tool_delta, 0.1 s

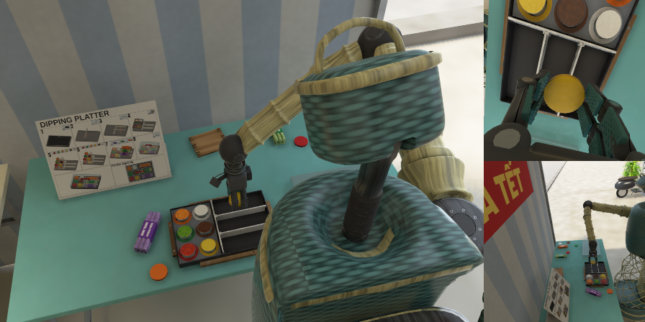R -50 1109 848, 0 100 0, -23 0 97, 54. Base. Camera 2039, -2 74 67, 100 3 0

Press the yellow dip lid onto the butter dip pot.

R548460501500500500490 B500500500
